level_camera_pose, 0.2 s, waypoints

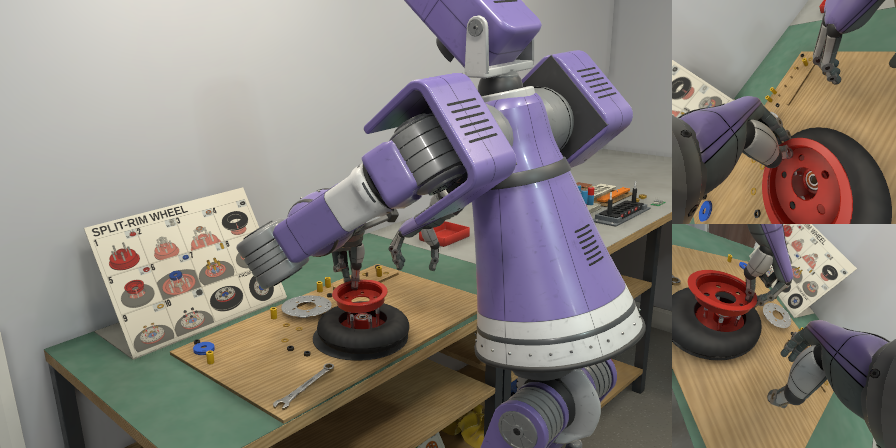R 157 587 1476, 0 100 0, -96 0 28, 59, tips 15 10 124, 21 84 125, 4 84 125, -13 84 121. L 10 594 1398, 3 99 -14, 26 -14 -96, 0, tips 15 -39 123, 23 -51 125, 6 -51 125, -10 -42 56. Base. Camera 709, -1 31 95, 100 5 0
R539647619500600500404500528059t500500500i500500500m500500500r500500500 L503648600503599486526486404000t500500500i500500500m500500500r500500500 B500500500

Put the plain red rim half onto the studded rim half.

R539647619500600500404500528058i501500500 L504652600503599487525487404000t508454468i494524486m498525482r500500501
